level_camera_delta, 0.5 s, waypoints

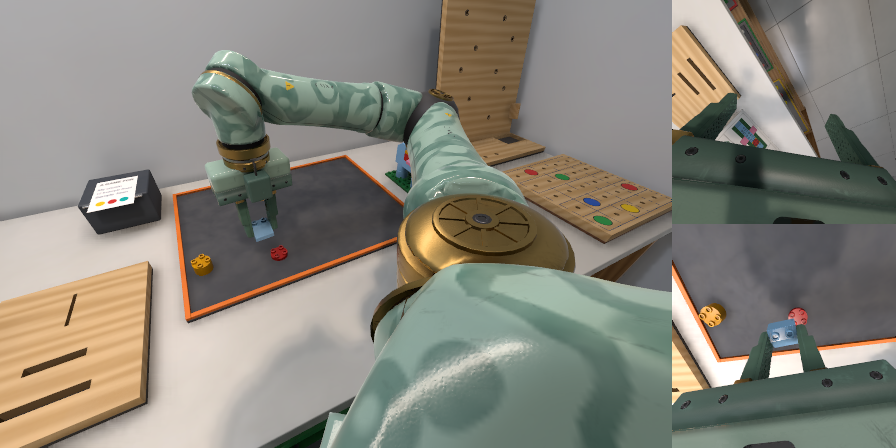R -128 304 367, -1 100 1, 86 1 52, 31. L -347 153 -94, 0 100 1, -29 0 -96, 110. Base. Head -73 39. Camera 389, 0 64 77, 100 0 0

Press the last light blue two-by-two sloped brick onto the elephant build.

R656438592500505498470 L500500500 B500500500
